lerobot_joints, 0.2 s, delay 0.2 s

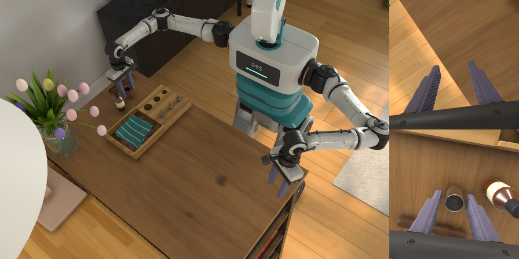R joints 82 81 -74 86 -92 98 95, 415 -540 982, 0 0 -100, 100 0 0, 45. L joints 102 62 -85 102 96 -95 15, 480 312 1063, 15 -8 -99, -43 -90 0, 51. Torso joints 381. Base. Camera 1119 608 2344, -42 -44 -80, -63 77 -9
{"right_j1.pos": 81.9, "right_j2.pos": 80.9, "right_j3.pos": -74.2, "right_j4.pos": 86.0, "right_j5.pos": -91.9, "right_j6.pos": 98.0, "right_j7.pos": 94.6, "right_grip.pos": 36, "left_j1.pos": 102.0, "left_j2.pos": 62.3, "left_j3.pos": -84.9, "left_j4.pos": 101.7, "left_j5.pos": 96.4, "left_j6.pos": -94.5, "left_j7.pos": 15.1, "left_grip.pos": 40, "t1.pos": 381.1, "forward.pos": 0.0, "left.pos": 0.0, "turn_left.pos": 0.0}

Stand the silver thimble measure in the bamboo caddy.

{"right_j1.pos": 81.9, "right_j2.pos": 80.9, "right_j3.pos": -74.1, "right_j4.pos": 86.1, "right_j5.pos": -91.9, "right_j6.pos": 97.9, "right_j7.pos": 94.7, "right_grip.pos": 4, "left_j1.pos": 102.0, "left_j2.pos": 62.3, "left_j3.pos": -84.9, "left_j4.pos": 101.7, "left_j5.pos": 96.4, "left_j6.pos": -94.6, "left_j7.pos": 15.1, "left_grip.pos": 40, "t1.pos": 381.1, "forward.pos": 0.0, "left.pos": 0.0, "turn_left.pos": 0.0}
